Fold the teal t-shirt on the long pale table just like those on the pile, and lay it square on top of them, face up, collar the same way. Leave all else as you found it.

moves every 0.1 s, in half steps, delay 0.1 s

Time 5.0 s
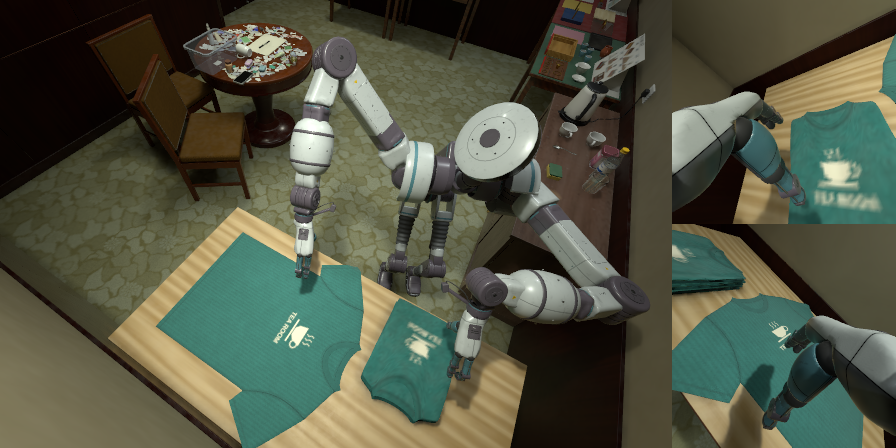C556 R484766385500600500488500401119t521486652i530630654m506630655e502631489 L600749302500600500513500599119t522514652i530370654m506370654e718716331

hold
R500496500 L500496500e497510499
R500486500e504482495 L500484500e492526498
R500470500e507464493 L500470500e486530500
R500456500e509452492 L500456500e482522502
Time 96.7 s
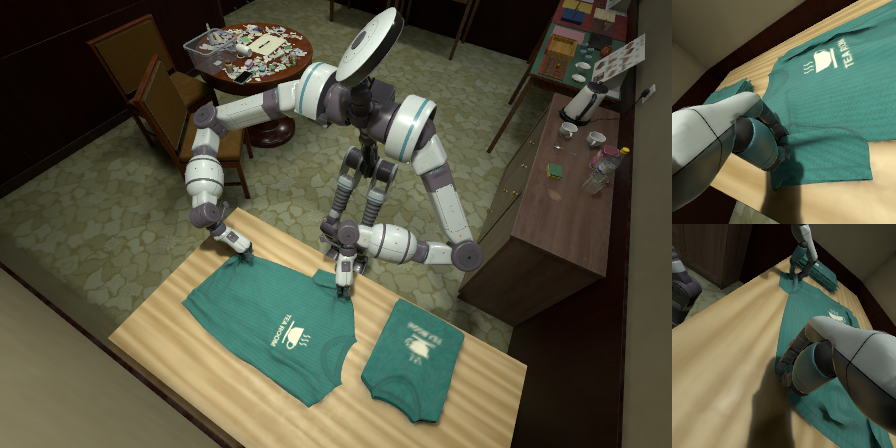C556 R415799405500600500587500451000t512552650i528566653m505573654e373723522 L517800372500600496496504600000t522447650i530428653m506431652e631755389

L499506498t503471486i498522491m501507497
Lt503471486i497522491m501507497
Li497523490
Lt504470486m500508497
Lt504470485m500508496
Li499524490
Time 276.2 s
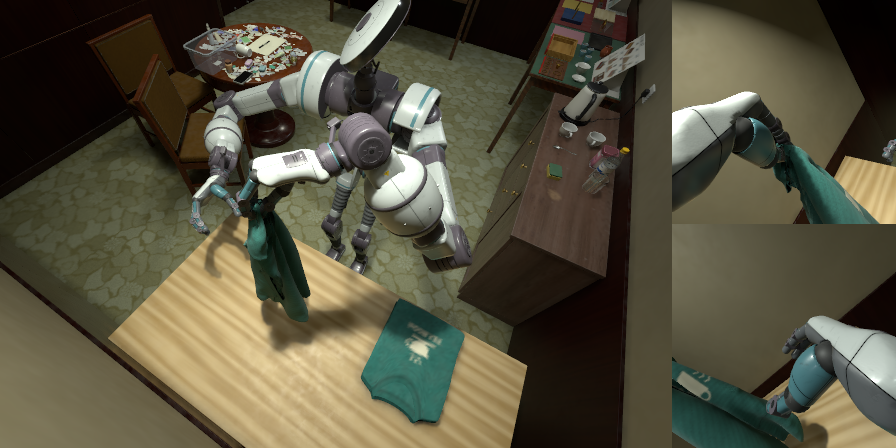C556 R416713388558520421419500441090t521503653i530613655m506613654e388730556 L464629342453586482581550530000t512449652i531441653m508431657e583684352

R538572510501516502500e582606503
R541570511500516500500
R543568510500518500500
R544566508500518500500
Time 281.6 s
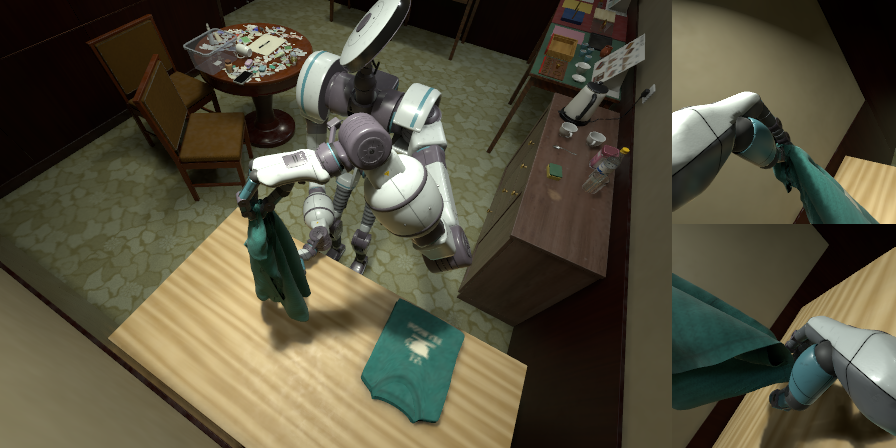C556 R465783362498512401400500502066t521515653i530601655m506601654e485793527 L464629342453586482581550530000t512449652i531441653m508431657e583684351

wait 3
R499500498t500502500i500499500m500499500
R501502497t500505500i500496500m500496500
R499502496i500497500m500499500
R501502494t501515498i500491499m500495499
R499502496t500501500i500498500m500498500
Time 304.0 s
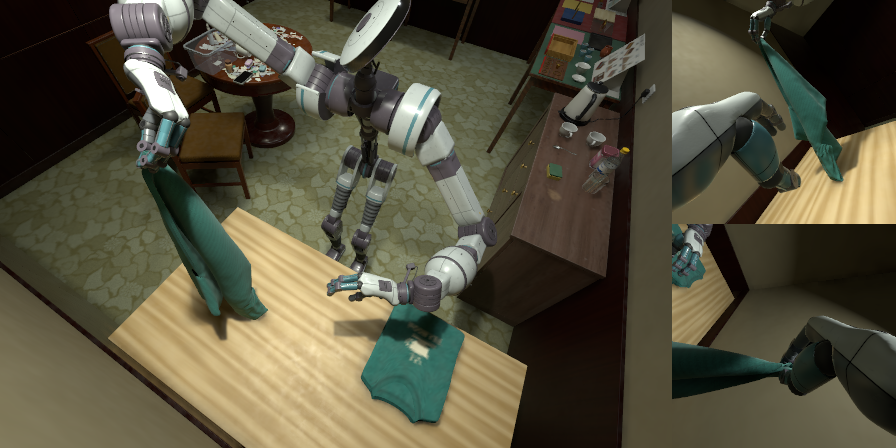C556 R416611353463564432581486443000t519553650i527570654m506567653e395597513 L516731337426567500567574500084t521494653i530390655m506390654e648750409

L513504498
L504502499500502500500
hold
hold
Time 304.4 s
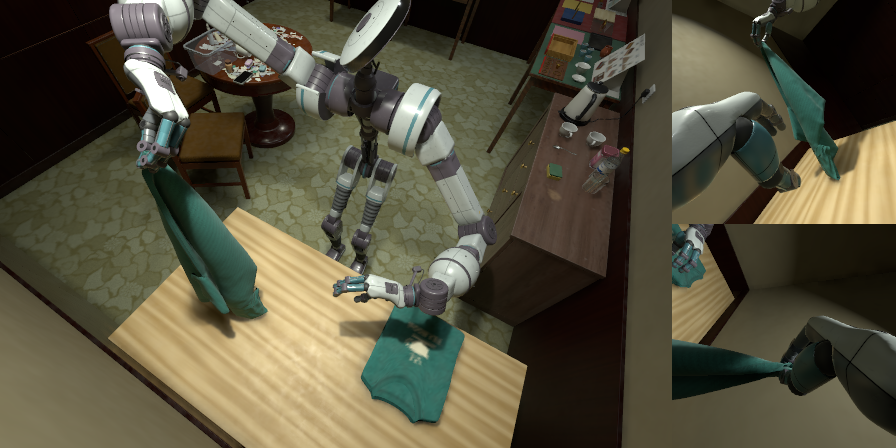C556 R416611353463564432581486443000t519553650i527570654m506567653e395597513 L520732337425566502566575498084t521494653i530390655m506390654e648751411

hold
hold
hold
hold
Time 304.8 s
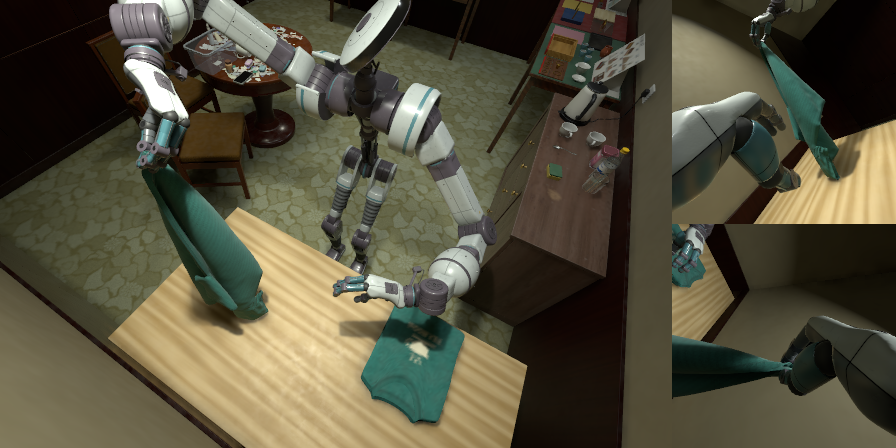C556 R416611353463564432581486443000t519553650i527570654m506567653e395597513 L520732337426567502567574498084t521494653i530390655m506390654e648751410

hold
hold
hold
hold
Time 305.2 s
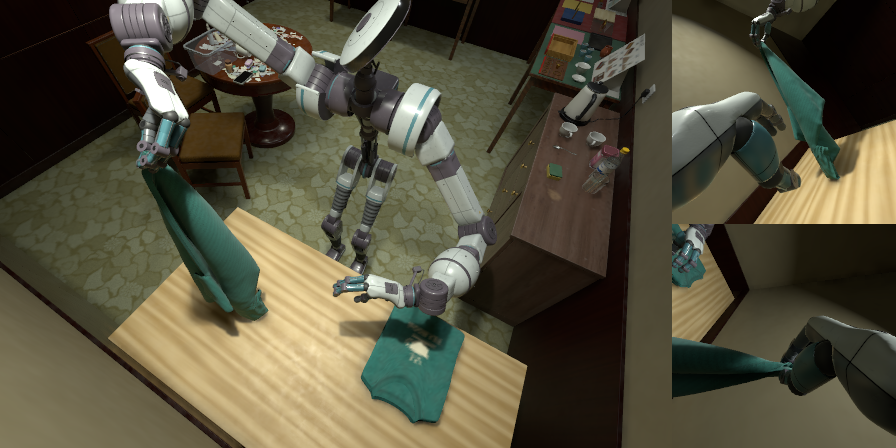C556 R416611353463564432581486443000t519553650i527570654m506567653e395597513 L520732337426567502567574498084t521494653i530390655m506390654e648751410

hold
hold
hold
hold
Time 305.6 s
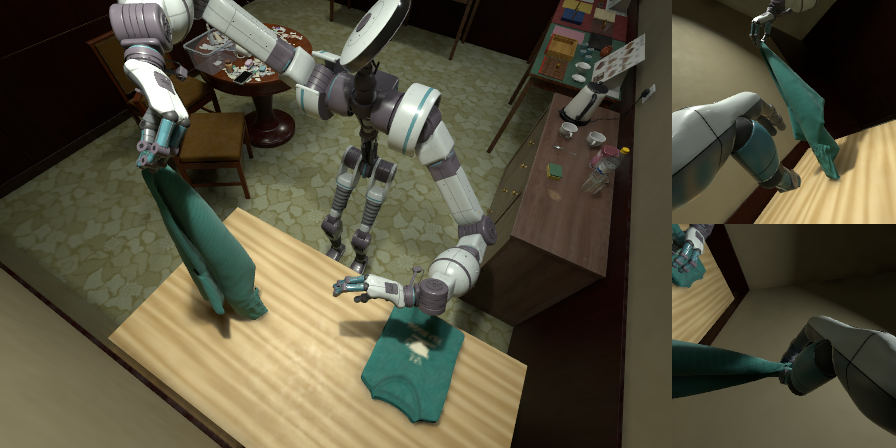C556 R416611353463564432581486443000t519553650i527570654m506567653e395597513 L520732337426567502567574498084t521494653i530390655m506390654e648751410

hold
hold
hold
hold
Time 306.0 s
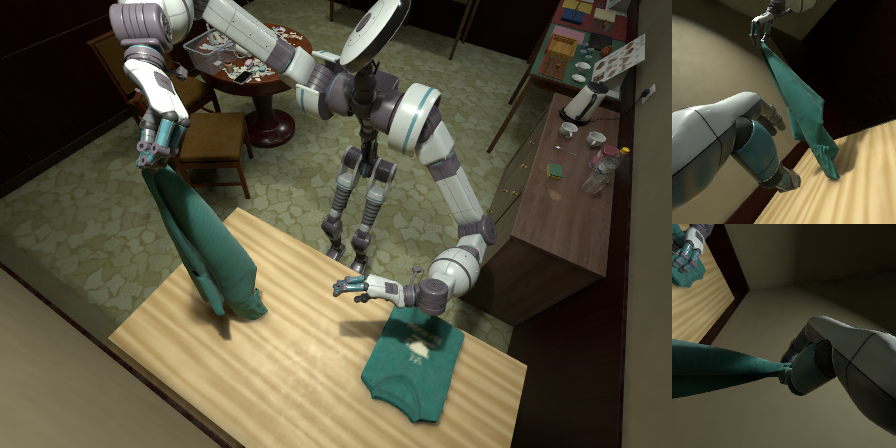C556 R416611353463564432581486443000t519553650i527570654m506567653e395597513 L520732337426567502567574498084t521494653i530390655m506390654e648751410

hold
hold
hold
hold
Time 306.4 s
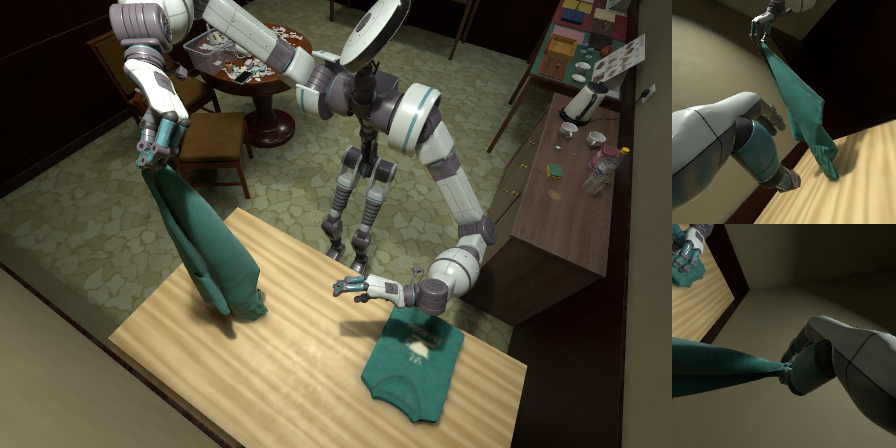C556 R416611353463564432581486443000t519553650i527570654m506567653e395597513 L520732337426567502567574498084t521494653i530390655m506390654e648751410

hold
hold
hold
hold
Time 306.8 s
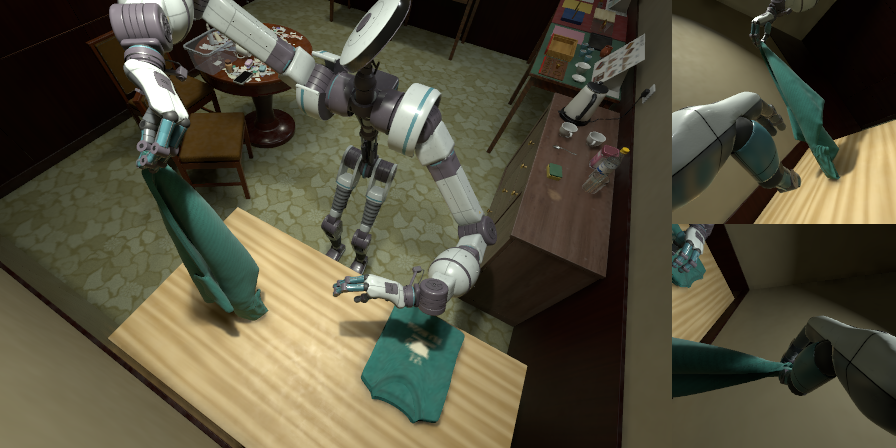C556 R416611353463564432581486443000t519553650i527570654m506567653e395597513 L520732337426567502567574498084t521494653i530390655m506390654e648751410

hold
hold
hold
hold
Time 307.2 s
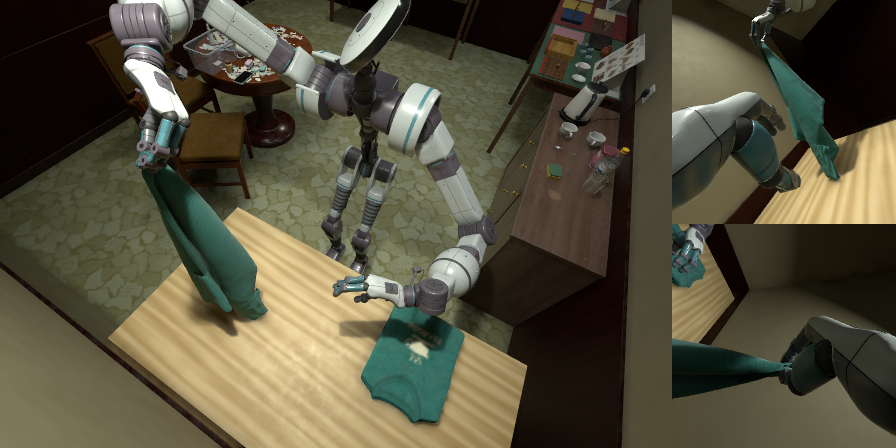C556 R416611353463564432581486443000t519553650i527570654m506567653e395597513 L520732337426567502567574498084t521494653i530390655m506390654e648751410

hold
hold
hold
hold
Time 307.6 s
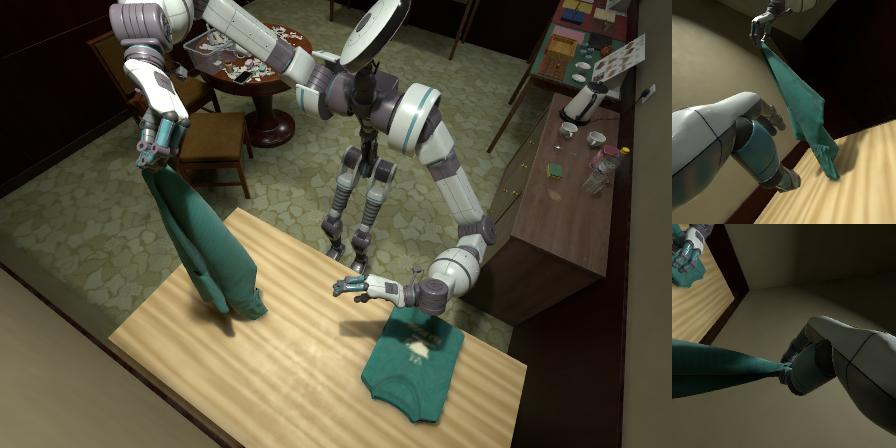C556 R416611353463564432581486443000t519553650i527570654m506567653e395597513 L520732337426567502567574498084t521494653i530390655m506390654e648751410

hold
hold
hold
hold
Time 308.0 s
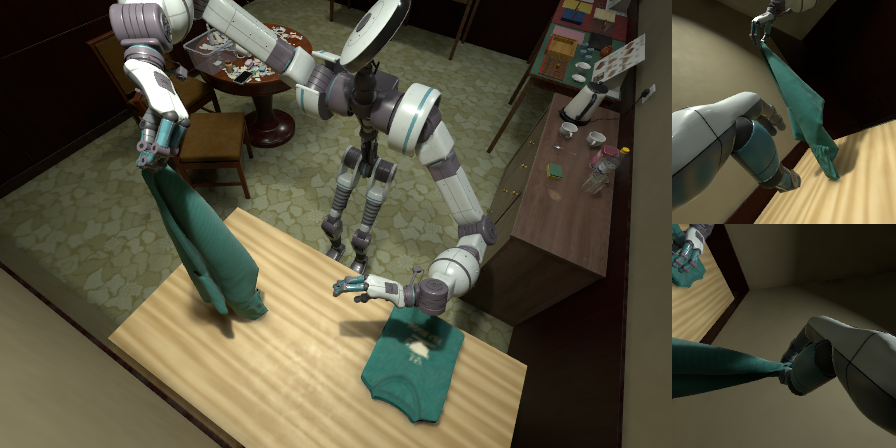C556 R416611353463564432581486443000t519553650i527570654m506567653e395597513 L520732337426567502567574498084t521494653i530390655m506390654e648751410

hold
hold
hold
hold
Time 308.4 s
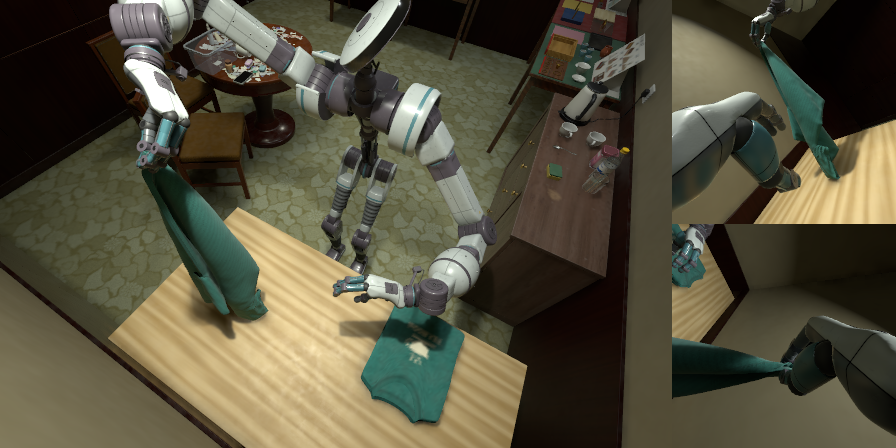C556 R416611353463564432581486443000t519553650i527570654m506567653e395597513 L520732337426567502567574498084t521494653i530390655m506390654e648751410

hold
hold
hold
hold
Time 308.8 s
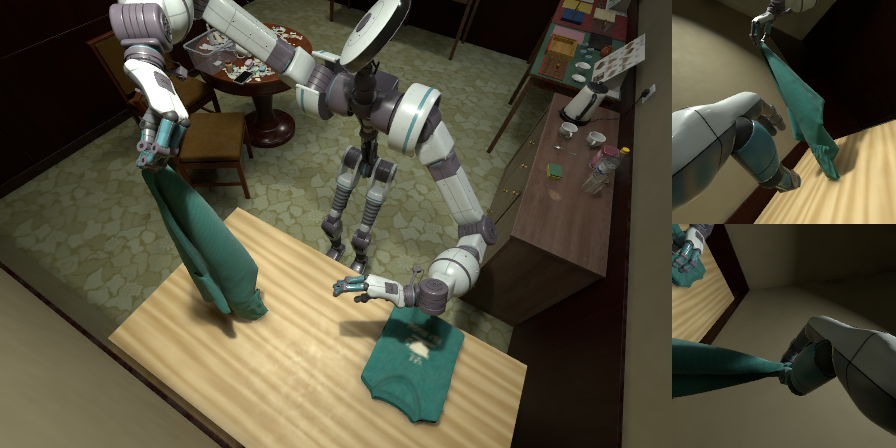C556 R416611353463564432581486443000t519553650i527570654m506567653e395597513 L520732337426567502567574498084t521494653i530390655m506390654e648751410

hold
hold
hold
hold
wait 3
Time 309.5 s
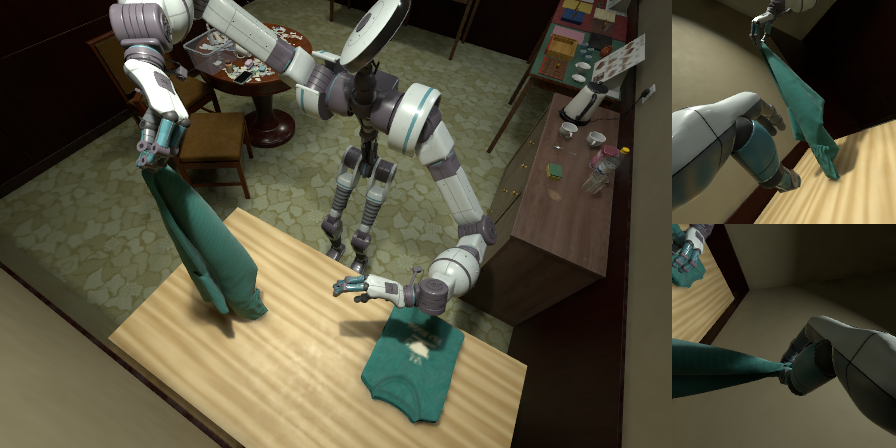C556 R416611353463564432581486443000t519553650i527570654m506567653e395597513 L520732337426567502567574498084t521494653i530390655m506390654e648751410

hold
hold
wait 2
B501499502
B503495511
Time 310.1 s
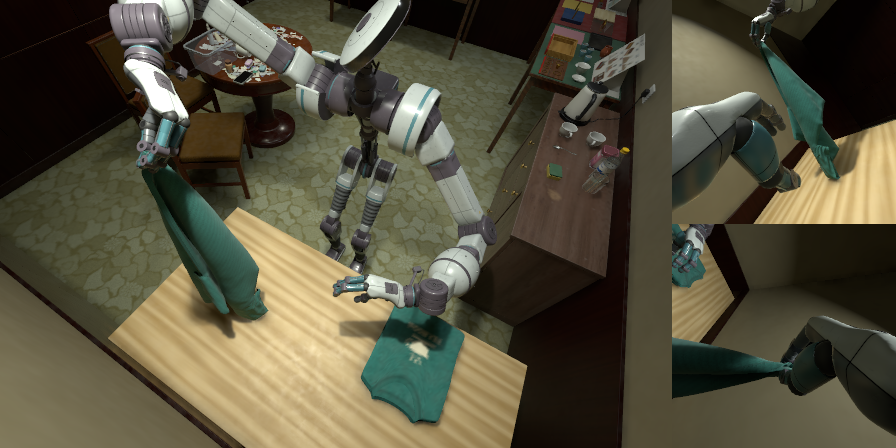C556 R416611353463564432581486443000t519553650i527570654m506567653e395597513 L520732337426567502567574498084t521494653i530390655m506390654e648751410

B506490526
B511483543
B515478557
B518474568
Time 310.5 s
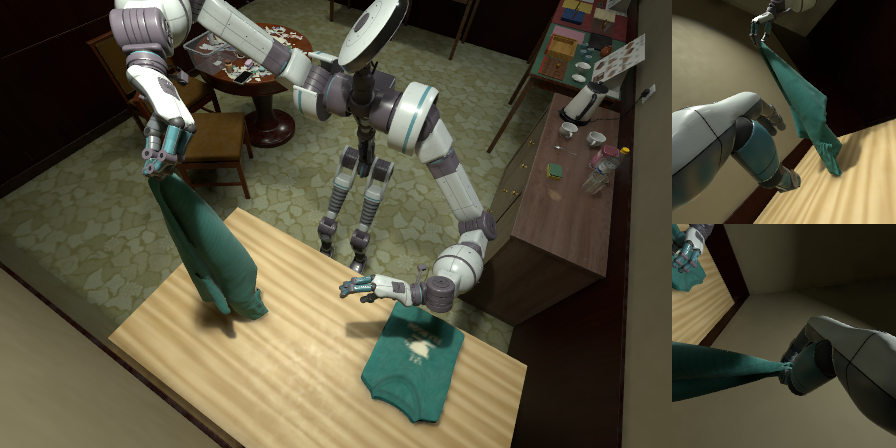C556 R422611346467564430584486448000t519553650i527570654m506567653e391597503 L526731336426567497567575502084t521494653i530390655m506390654e650751417

B520471575
B521470578
B521470578
B519472573
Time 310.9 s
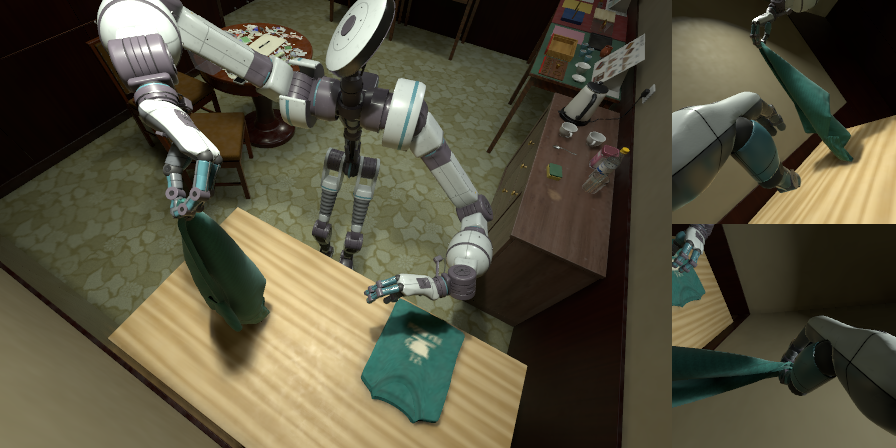C556 R442612323481564425593486465000t519553650i527570654m506567653e381597472 L546731335428567482565574515084t521494653i530390655m506390654e652751439

B517475566
B514479554
B511484540
B506491524
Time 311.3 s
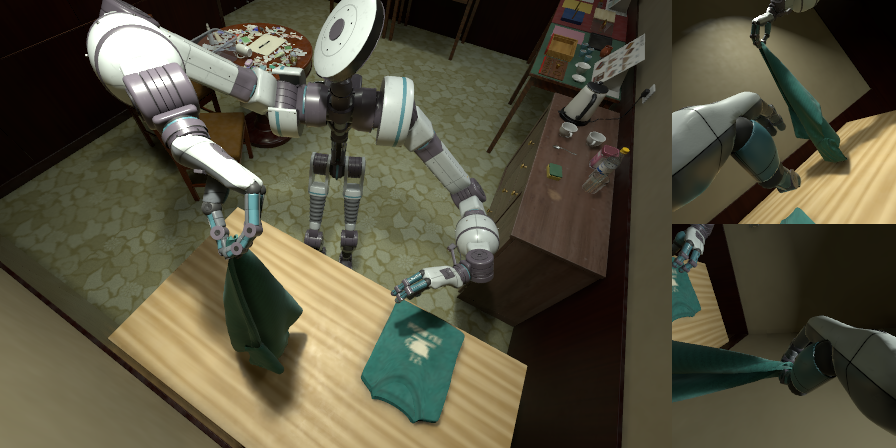C556 R465612306496564423598487483000t519553650i527570654m506567653e378597442 L566732338432567469561574527084t521494653i530390655m506390654e650751460

hold
hold
hold
hold
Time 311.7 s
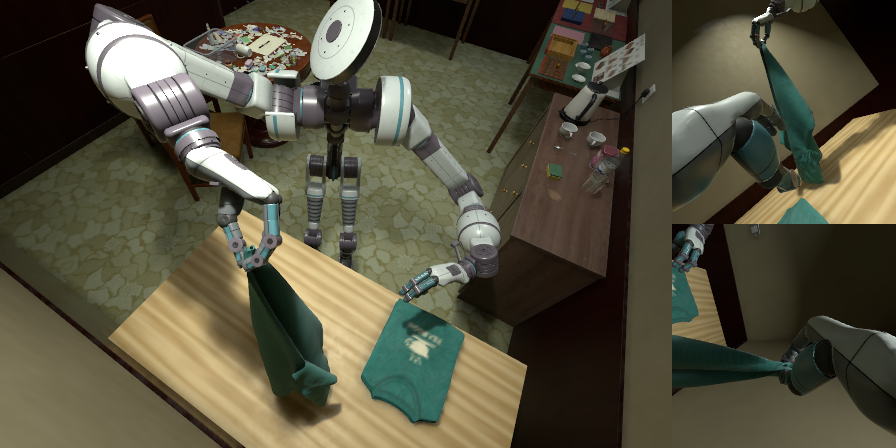C556 R471612303499564423598486487000t519553650i527570654m506567653e378597435 L570732339433567467560574530084t521494653i530390655m506390654e649751464

hold
hold
hold
hold
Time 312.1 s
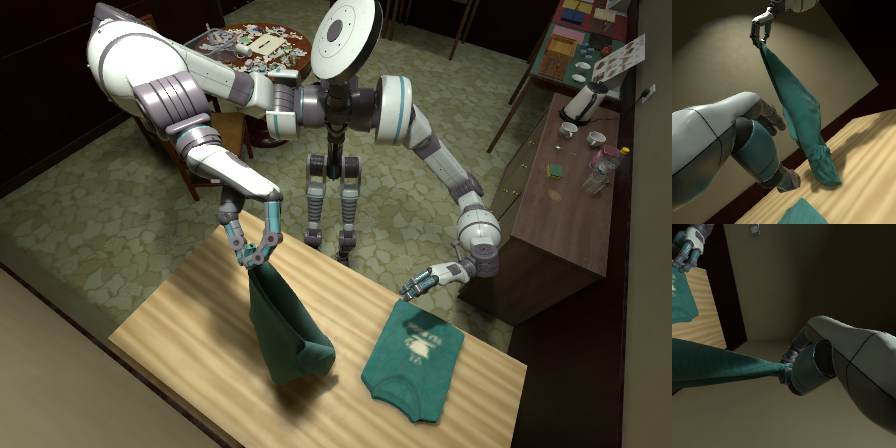C556 R471612304499564423598486487000t519553650i527570654m506567653e378597435 L570732339433567467560574530084t521494653i530390655m506390654e649751464

hold
hold
hold
hold
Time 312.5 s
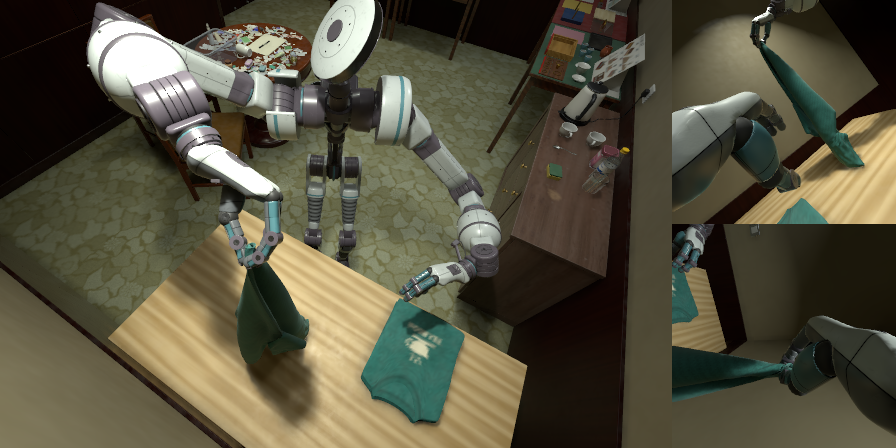C556 R471611304499564423598486487000t519553650i527570654m506567653e378597435 L570731339433567467560574530084t521494653i530390655m506390654e649751464

hold
hold
hold
hold
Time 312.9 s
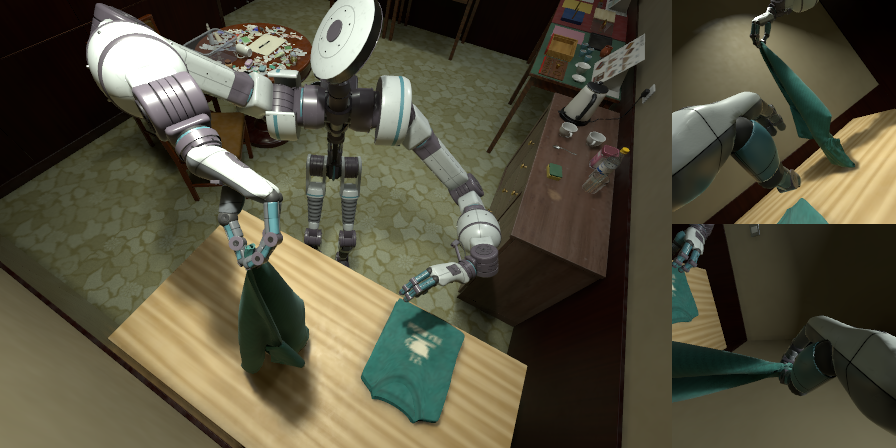C556 R471612304499564423598486487000t519553650i527570654m506567653e378597435 L570732339433567467560574530084t521494653i530390655m506390654e649751464

hold
hold
hold
hold
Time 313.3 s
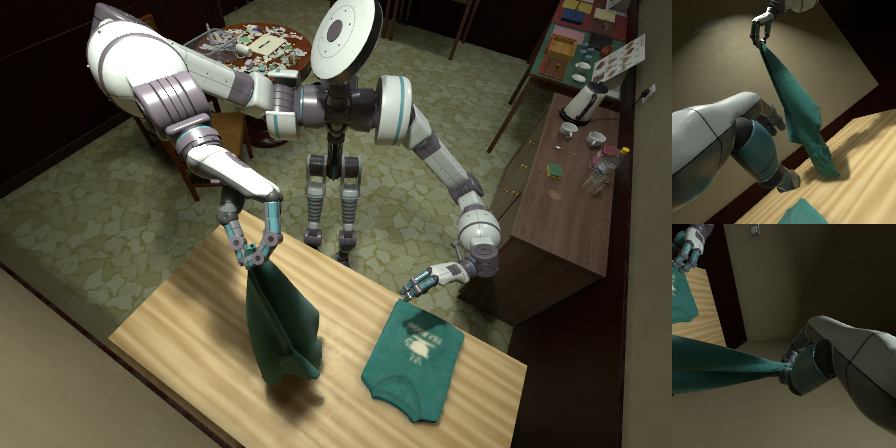C556 R471611304499564423598486487000t519553650i527570654m506567653e378597435 L570732339433567467560574530084t521494653i530390655m506390654e649751464

hold
hold
hold
hold
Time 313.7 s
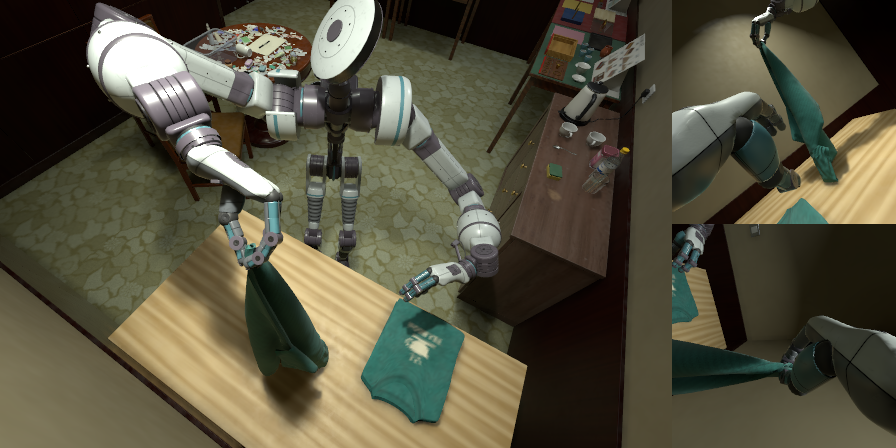C556 R471611304499564423598486487000t519553650i527570654m506567653e378597435 L570732339433567467560574530084t521494653i530390655m506390654e649751464

hold
hold
hold
hold
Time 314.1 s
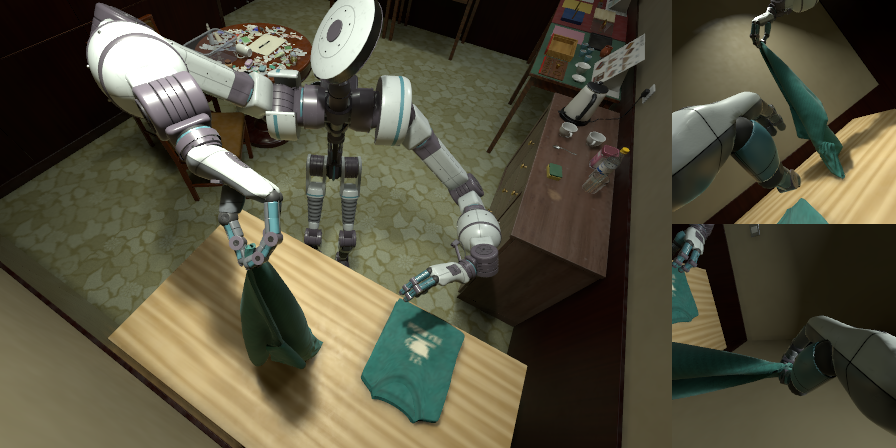C556 R471612304499564423598486487000t519553650i527570654m506567653e378597435 L570732339433567467560574530084t521494653i530390655m506390654e649751464

hold
R500500500
hold
hold
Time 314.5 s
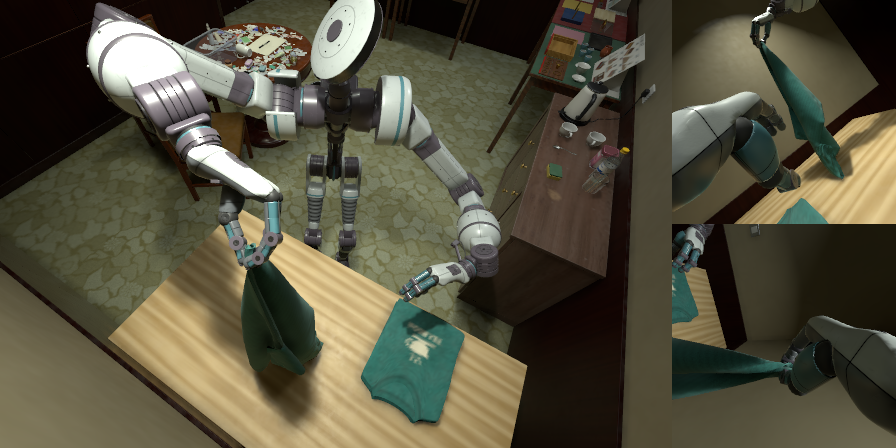C556 R471612304499564423598486487000t519553650i527570654m506567653e378597435 L570732339433567467560574530084t521494653i530390655m506390654e649751464

hold
hold
hold
hold
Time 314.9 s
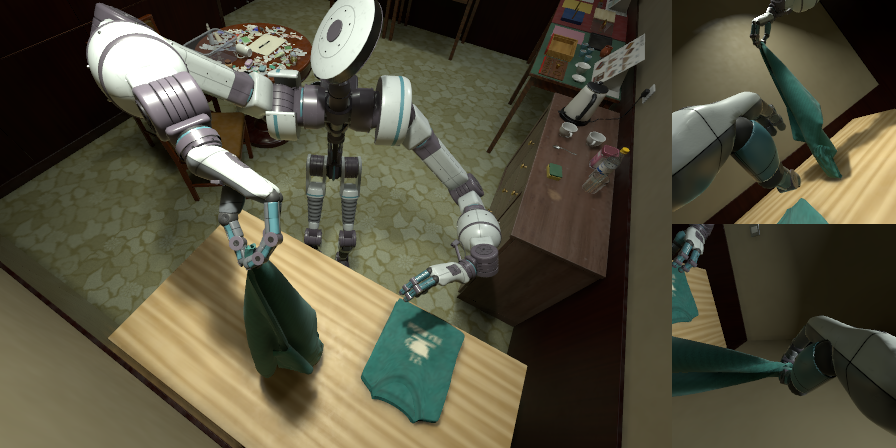C556 R471612304499564423598486487000t519553650i527570654m506567653e378597435 L570732339433567467560574530084t521494653i530390655m506390654e649751464

hold
hold
hold
hold
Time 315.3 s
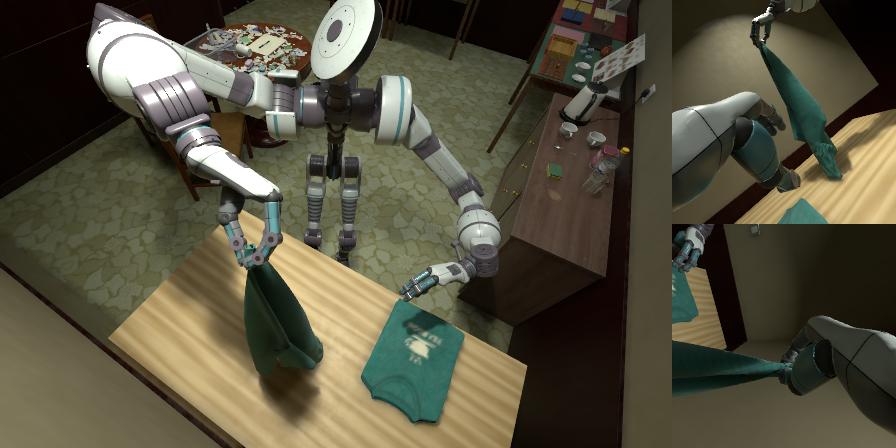C556 R471612304499564423598486487000t519553650i527570654m506567653e378597435 L570732339433567467560574530084t521494653i530390655m506390654e649751464

hold
hold
hold
hold
